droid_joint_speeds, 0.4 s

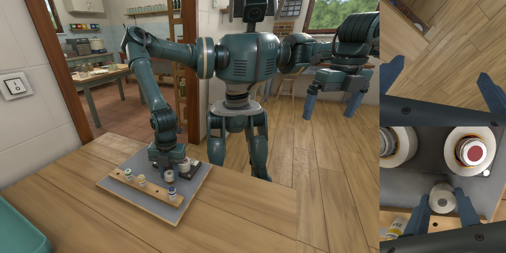R joints -60 129 25 96 -72 49 -141, 450 -377 46, 0 -1 -100, 20 98 -1, 36. L joints 102 26 -87 91 -79 98 -115, 472 88 259, 0 0 -100, 0 100 0, 110. Torso joints 405. Base. Camera 900 -312 478, -88 2 -48, 5 100 -4

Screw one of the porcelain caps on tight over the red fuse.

[0.10, -0.02, -0.01, 0.04, 0.02, 0.07, -0.01, 1.00, 0.00, 0.00, 0.00, 0.00, 0.00, 0.00, 0.00, 0.00, 0.000, 0.000, 0.000, 0.000]
